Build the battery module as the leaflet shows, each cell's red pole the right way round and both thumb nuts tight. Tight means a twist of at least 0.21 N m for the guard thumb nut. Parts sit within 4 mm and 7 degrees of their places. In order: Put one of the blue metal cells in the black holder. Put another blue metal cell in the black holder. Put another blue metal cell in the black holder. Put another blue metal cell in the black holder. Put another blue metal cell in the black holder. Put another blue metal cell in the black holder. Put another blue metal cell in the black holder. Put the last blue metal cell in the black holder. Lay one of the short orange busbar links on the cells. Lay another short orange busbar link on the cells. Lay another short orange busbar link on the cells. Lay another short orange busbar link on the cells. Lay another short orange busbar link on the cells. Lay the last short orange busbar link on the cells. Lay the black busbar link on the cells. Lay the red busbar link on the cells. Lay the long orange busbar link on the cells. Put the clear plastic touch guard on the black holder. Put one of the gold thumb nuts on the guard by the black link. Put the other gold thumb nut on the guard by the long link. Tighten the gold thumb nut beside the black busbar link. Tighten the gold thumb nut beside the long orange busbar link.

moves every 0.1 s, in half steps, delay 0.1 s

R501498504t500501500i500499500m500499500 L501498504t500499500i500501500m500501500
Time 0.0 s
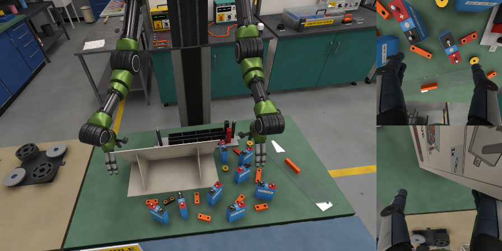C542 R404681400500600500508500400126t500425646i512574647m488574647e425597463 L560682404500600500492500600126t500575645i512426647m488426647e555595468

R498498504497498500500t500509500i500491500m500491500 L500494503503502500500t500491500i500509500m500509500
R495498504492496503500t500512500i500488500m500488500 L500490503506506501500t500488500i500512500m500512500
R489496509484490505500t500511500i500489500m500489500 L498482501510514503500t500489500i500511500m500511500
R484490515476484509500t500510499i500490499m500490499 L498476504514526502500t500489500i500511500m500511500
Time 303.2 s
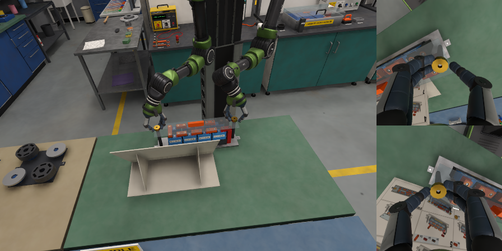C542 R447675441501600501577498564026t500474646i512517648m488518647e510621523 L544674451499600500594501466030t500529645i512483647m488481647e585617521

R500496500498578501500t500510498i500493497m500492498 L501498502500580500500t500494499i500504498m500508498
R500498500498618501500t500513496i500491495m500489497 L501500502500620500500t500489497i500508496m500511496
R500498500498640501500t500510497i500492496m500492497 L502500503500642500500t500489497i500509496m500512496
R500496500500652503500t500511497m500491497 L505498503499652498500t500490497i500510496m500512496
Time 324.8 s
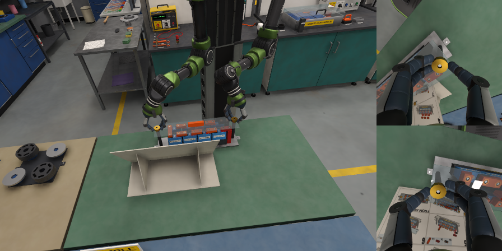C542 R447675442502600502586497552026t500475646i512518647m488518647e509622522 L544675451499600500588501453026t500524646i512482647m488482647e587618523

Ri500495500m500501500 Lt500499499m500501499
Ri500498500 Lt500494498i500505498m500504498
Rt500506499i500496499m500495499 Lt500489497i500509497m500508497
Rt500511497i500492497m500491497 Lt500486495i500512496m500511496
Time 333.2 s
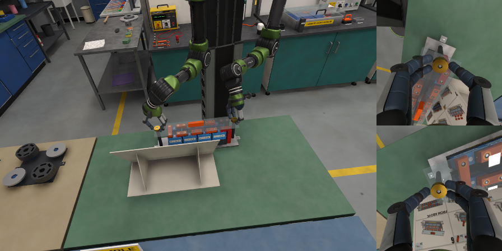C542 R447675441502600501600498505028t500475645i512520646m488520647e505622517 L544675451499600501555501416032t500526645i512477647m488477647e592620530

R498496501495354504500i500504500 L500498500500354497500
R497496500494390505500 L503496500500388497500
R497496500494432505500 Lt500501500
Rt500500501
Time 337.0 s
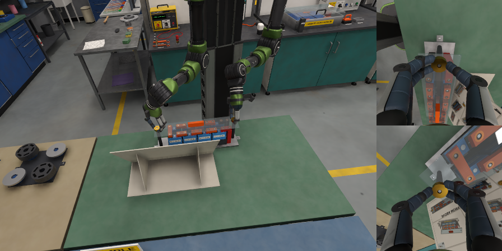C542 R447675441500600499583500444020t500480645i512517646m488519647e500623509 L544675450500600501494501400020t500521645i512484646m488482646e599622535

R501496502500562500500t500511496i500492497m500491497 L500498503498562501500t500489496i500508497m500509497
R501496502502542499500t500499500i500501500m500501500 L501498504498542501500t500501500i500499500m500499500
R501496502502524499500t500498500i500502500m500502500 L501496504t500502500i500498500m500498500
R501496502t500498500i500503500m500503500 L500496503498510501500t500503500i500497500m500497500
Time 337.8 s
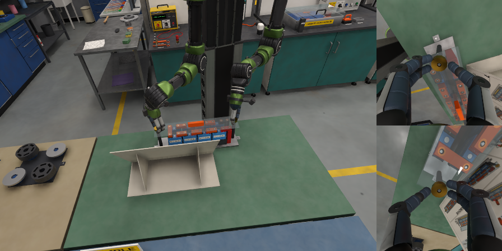C542 R447675441501600500566499425035t500473645i512524646m488525647e498622504 L544675451500600500468500405034t500527645i512476646m488476646e600622537

R502500503500380500500 L502500503500380500500i500498500
R501498504498358501500t500501500 L501498502500358500500
R501496504498350501500 L500496500499348498500
R501496504497346502500t500502500i500498500m500497500 L499496498499344498500t500498500i500502500m500502500
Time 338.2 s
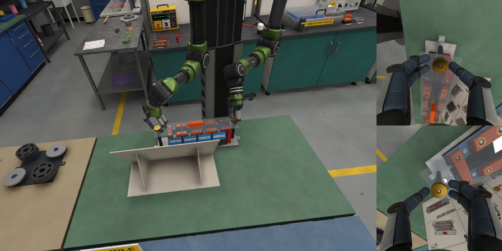C542 R447675441502600501598498481036t500473645i512526646m488526647e503623514 L544676451499600502533502406036t500527645i512474647m488474647e595621532

R500496503497348502500t500505500i500495500m500494500 L499496498498346497500t500496500i500505500m500505500
R498496501495352504500 L502496499498352497500
R498496501495380504500t500499500i500495500m500494500 L503496500499380496500t500496500i500505500m500505500
R498496501495420504500t500498500i500495500m500494500 L502496503500418497500t500501500i500505500m500505500
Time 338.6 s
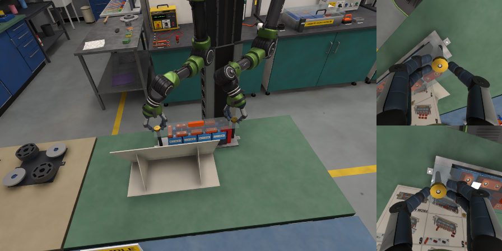C542 R447676441502600502583498555028t500475646i512521646m488520647e509622522 L544675451499600500590501456029t500525645i512479647m488479647e586618523

R498496501495458504500i500495500m500494500 L502496503i500505500m500505500
R500496503i500495500m500499499 Li500505500m500505500
Ri500495500m500500499 Li500505500m500500499
Rt500508498i500495498m500492497 Lt500494499i500505499m500506498
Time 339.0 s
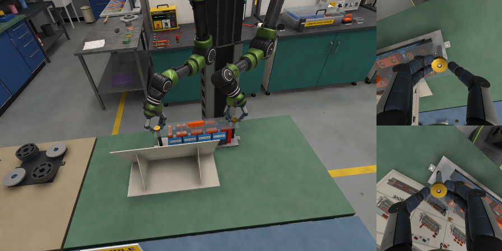C542 R447675441500600500572500569027t500473646i512517647m488519647e511621523 L544675451500600500596500473027t500526645i512483647m488481647e584617520

R500498500500514500500t500519493i500487494m500483494 L501500502500514500500t500482494i500513495m500515495
R500498500500536500500t500528487i500479490m500475489 L503500500500536500500t500473488i500520490m500523491
R500496500500556500500t500527487i500479490m500474488 L501498502500556500500t500473486i500522489m500524489
R501496502500570500500t500526488i500479490m500473488 L501498502500570500500t500473487i500522490m500524489
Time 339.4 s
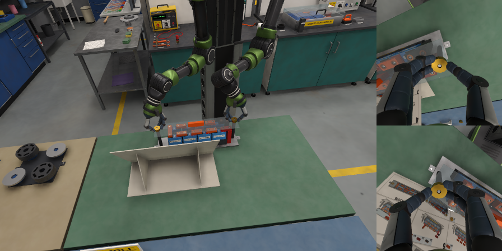C542 R447675441500600500580499560020t500479644i512515646m488517646e510621523 L544675451500600501592500461020t500521644i512485646m488483646e585617522

R501496502498576501500i500479491 L501498502498574501500m500525489
R501496502498578501500 L501498502498578501500
R501496502498578501500 L501498502497578500500
R500496500500578500500 L501496502497578500500
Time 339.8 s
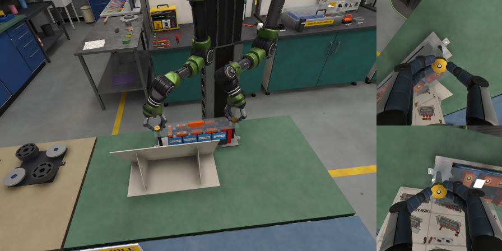C542 R447675441501600500597499524020t500478644i512515646m488517646e507622520 L544675451499600501570501428020t500521644i512485646m488483646e590620527

R500496500501578502500 L501496502497578500500
R500496500501578502500 L501496502498576501500
R500496500501578502500 L501498502498576501500
R498496501501578502500 L501498502498576501500
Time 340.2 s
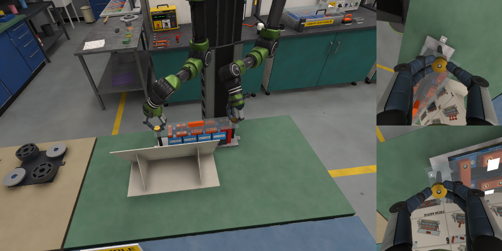C542 R447675441501600500599499484020t500479644i512515646m488517646e504623515 L544675451500600501535501407020t500521644i512485646m488483646e595621532

R498496501501578502500 L500496503497578500500
R498496501501578502500 L500496503497578500500
R500496503500578500500 L500496503497578500500
R500496503500578500500t500524490i500481492m500475489 L500496503498576501500t500475489i500521491m500524490
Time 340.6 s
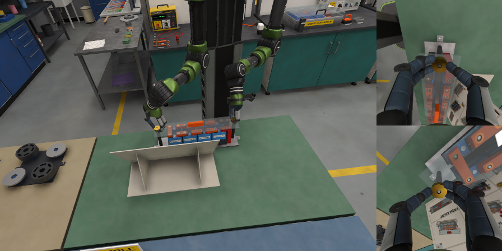C542 R447676441500600500584500446020t500479644i512515646m488517646e501623509 L544675451500600501495501400020t500521644i512485646m488483646e599622535

R500496503500566500500t500512496i500490497m500487496 L500496503498564501500t500487496i500510496m500512496
R500496503500546500500t500499500i500500501m500500501 L500496503498546501500t500501500i500500501m500500501
R500494503500526500500t500498500i500501500m500501500 Lt500501500i500499500m500499500
Rt500498499i500502499m500502499 Lt500502500i500498500m500497500
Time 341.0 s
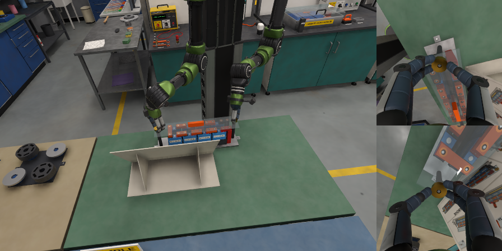C542 R447675441500600499565499424024t500476644i512517647m488519648e498622505 L544675451500600500467500405025t500523644i512482647m488481647e600622537

Rt500497500i500503499m500503499 L501498502500506500500t500503500i500497499m500497499
Ri500503499 L501500502500502500500m500497499
R501500502502472499500t500499501m500502500 L501500502500474500500
R501500502500428500500t500502500i500502500 L502502503500428500500t500499500
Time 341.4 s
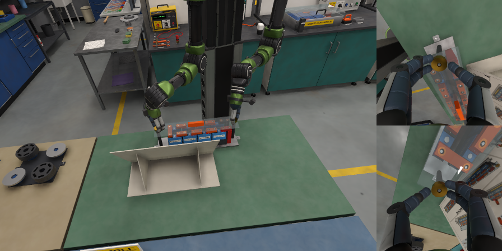C542 R447675441500600500565500424030t500474644i512520646m488522647e498622504 L544675450500600500467500406030t500526644i512480646m488478646e600622537

R502500503500386500500i500501500 L502500503500386500500t500497500i500498500m500498500
R502498503500360500500t500501500i500504500m500504500 L501498502500360500500t500499500i500495500m500496500
R501498504498350501500i500504501 L500496500499350498500t500501500
R501498504498346501500 L500496500499346498500
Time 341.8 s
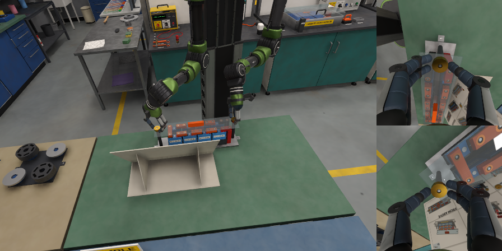C542 R447675441502600500597498478031t500475644i512523646m488525647e503623513 L544675451499600502529502404033t500526645i512476646m488475646e595621532

R501498504497348502500t500499501 L500496500498346497500t500500501
R500496503497352502500i500501500 L500496500498350497500
R498496501495374504500 L502496499499372496500
R497494500495416504500 L501496502500414497500t500501500i500499500
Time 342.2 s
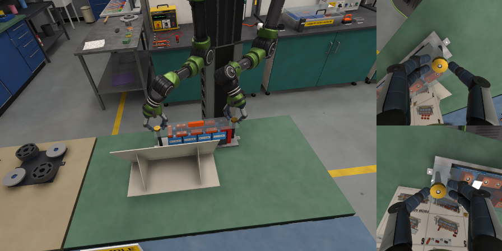C542 R447676441502600502585497552034t500474645i512525647m488526647e509622522 L544675451499600500588501453035t500526646i512475646m488474646e587618523

R497494500495456504500
Ri500501500 L502498503
Rt500499500
R502498503
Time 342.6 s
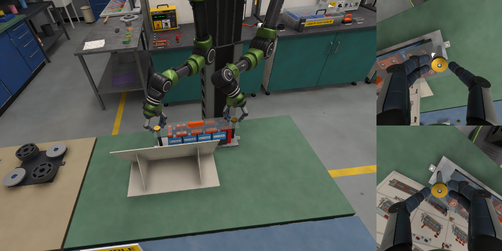C542 R447675441500600500574500568034t500474645i512525647m488526647e510621523 L544675451500600500596500471036t500527645i512474646m488474646e584617520

hold
Rt500504500i500495500m500495500 Lt500495500i500504500m500504500
hold
Rt500504500i500495500m500495500 Li500504500m500504500
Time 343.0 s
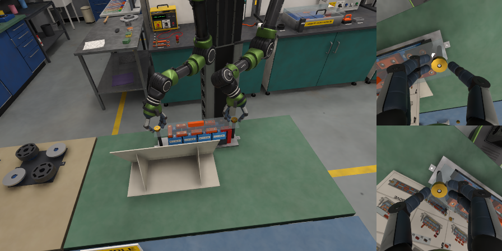C542 R447675441500600500574500568029t500476645i512523647m488523647e510621523 L544675451500600500596500471030t500524645i512476646m488476646e584617520

Rt500504500i500495500m500495500 Lt500501500i500504500m500504500
Rt500499500i500495500m500495500 Lt500501500i500504500m500504500
Rt500499500i500495500m500494500 Li500504500m500504500
Rt500504499i500497499m500496499 Li500504500m500504500
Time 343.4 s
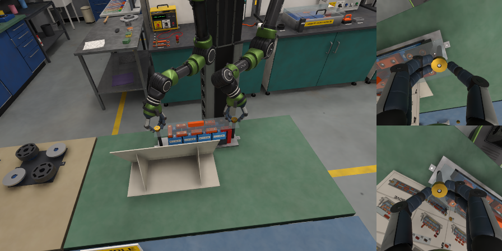C542 R447675441500600500574500568025t500476645i512518647m488519647e510621523 L544675451500600500596500471027t500524645i512481646m488480646e584617520

Rt500517494i500490496m500489496 Li500504500m500499500
Rt500528487i500482492m500481491 Li500504500
Rt500530485i500479490m500477489 Lt500496499i500502499m500503499
Ri500479491 Lt500486495i500509496m500511496
Rt500528487m500476490 Lt500484494i500511496m500513496
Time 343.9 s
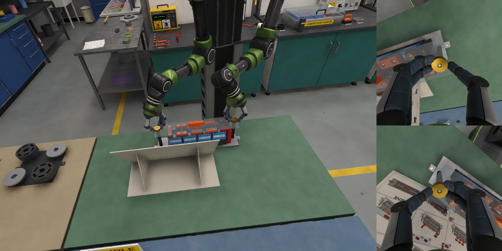C542 R446675441500600500574500568020t500480644i512517646m488518646e510621523 L544675451500600501596500471025t500524645i512483646m488481646e584617520

Li500511496
L501498502t500484494i500513495m500514496
R502496503498510501500 L501498502498510501500t500481492i500515494m500516494
R502496503500530500500 L501498502498532501500
R502496503500552500500 L501498502498552501500
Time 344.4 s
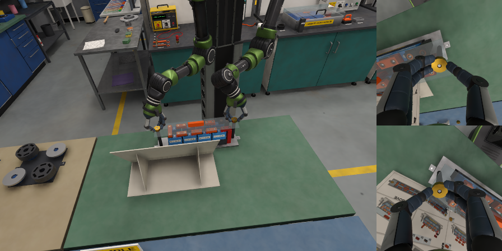C542 R447675441500600500575500566020t500480644i512516646m488518646e510621523 L544675451500600500595501469021t500521644i512484646m488482646e585617521

R502496503500566500500 L501498502499568498500t500478491i500517493m500518493
R502496503498574501500 L501498502499574498500t500476489i500520492m500520492
R502496503498576501500 L500498503499576498500t500473488i500522491m500522491
R502496503498570501500 L500498503498570501500
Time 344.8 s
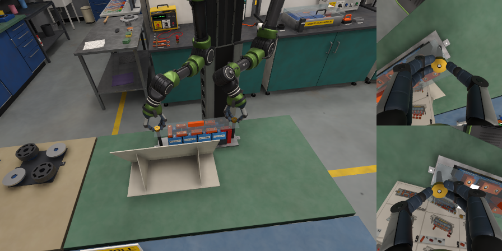C542 R447675441501600500592499539020t500480644i512516646m488518646e508622521 L544675451500600501580500440021t500521644i512484646m488483646e589619526

R501496502500558500500 L500498503498556501500
R501496502501544502500 L498498501498544501500
R501496502501534502500 L498498501498534501500
R501498502500494500500 L501498502500494500500
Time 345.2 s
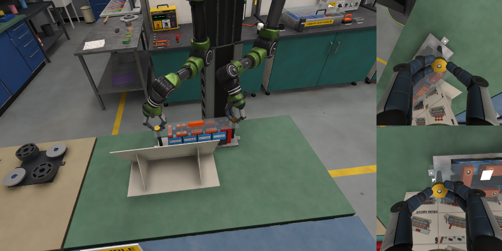C542 R447675441500600500600500510020t500480644i512516646m488518646e506622518 L544675451500600501560501420021t500521644i512484646m488483646e592620529

hold
hold
hold
hold
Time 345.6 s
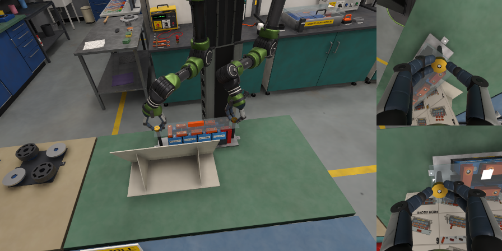C542 R447675441501600500599499514020t500480644i512516646m488518646e506622519 L544675451500600501563501422020t500521644i512485646m488483646e591620528

Rt500520492i500485494m500483493 Lt500481492i500515494m500516494
R502496503t500506498i500495498m500495498 Lt500494498i500505498m500505498
Rt500499500i500501500m500501500 Lt500501500i500499500m500499500
R501498502t500498500i500502500m500502500 Lt500502500i500498500m500498500
R501498502498496501500t500497500i500503500m500503500 Lt500503500i500497500m500497500
R501498502498490501500t500500499i500500499m500500499 Lt500504500i500495500m500495500
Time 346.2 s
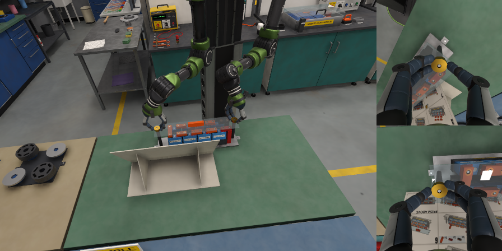C542 R447675441501600500599499515026t500477645i512519646m488521647e506622519 L544675451500600501563501423026t500524644i512482646m488480646e591620528

R502498503498462501500t500497500i500503500m500503500 L501500504t500508501i500488500m500491500
R502498503500430503500t500498500i500503500 Lt500505501i500490500m500493500
R502498503500404503500i500503500 Li500494500
R501496504500398503500i500504500m500503500
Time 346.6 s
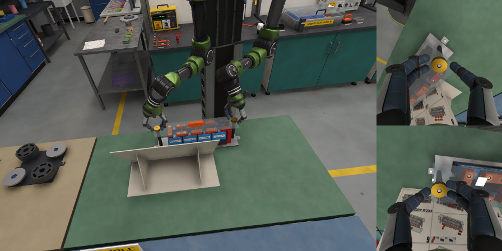C542 R447675441500600500591500542031t500474644i512522646m488523647e508622522 L544675451500600501563501423041t500530645i512471646m488472646e591620528

R500496503498422501500
R498496501t500499501m500502500
Ri500502501
R500498500498492501500
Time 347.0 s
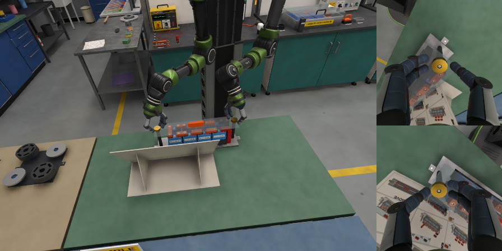C542 R447675441500600500572500569035t500474645i512525646m488525646e511621523 L544675451500600501563501423042t500530645i512471646m488472646e591620528

hold
hold
hold
Rt500504500i500495500m500496500
Ri500494500m500495500
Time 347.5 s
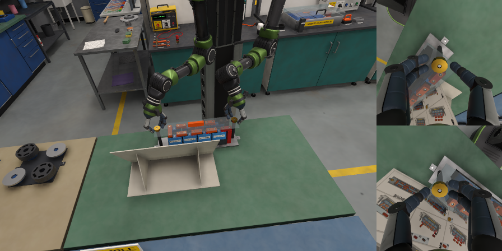C542 R447675441499600500571501570034t500474645i512525647m488525647e511621523 L544675451500600501563501423042t500530645i512471646m488472646e591620528

Rt500504500i500494500
Rt500504500i500494500m500495500
Rt500504500i500494500m500495500
Rt500499500i500499499m500495500
Rt500510496i500491496m500493497
